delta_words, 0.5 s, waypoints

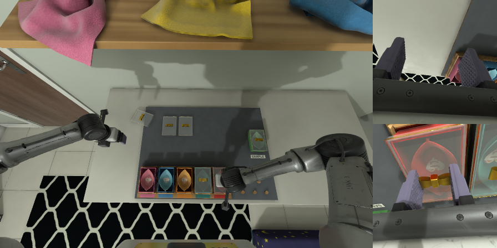R 176 754 2, 0 100 0, -100 0 1, 41. L -334 657 177, 0 100 0, 100 0 -1, 81. Base. Head 0 69. Camera 823, 0 93 36, 100 0 0

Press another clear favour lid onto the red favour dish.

R up 6 tipaway 0 close 6 L left 2 up 1 near 1 tipaway 0 B500500500 E500500
